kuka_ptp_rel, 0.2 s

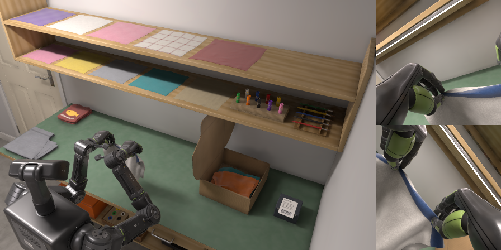R joints 62 1 -45 108 6 -95 28, 544 42 326, 52 -1 -85, 79 37 48, 0, tips 18 45 122, 21 61 125, 4 57 124, -12 55 122, -27 56 109. L joints 45 3 -12 125 -14 -105 27, 541 190 330, 53 -1 -85, -80 -36 -49, 1, tips 14 -43 122, 21 -58 124, 4 -59 124, -13 -55 121, -28 -57 109. Torso joints 438. Base. Camera -349 -853 1384, 69 44 -58, 54 -84 0

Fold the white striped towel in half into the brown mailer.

R: PTP_REL {A1 0.00, A2 -0.01, A3 0.00, A4 -0.08, A5 0.01, A6 0.06, A7 -0.01}
L: PTP_REL {A1 0.04, A2 -0.01, A3 0.01, A4 -0.08, A5 0.01, A6 0.02, A7 0.00}
L: GRIP(0.0)
SET_base({forward 7.6, left -35.4, turn_left 2.94})
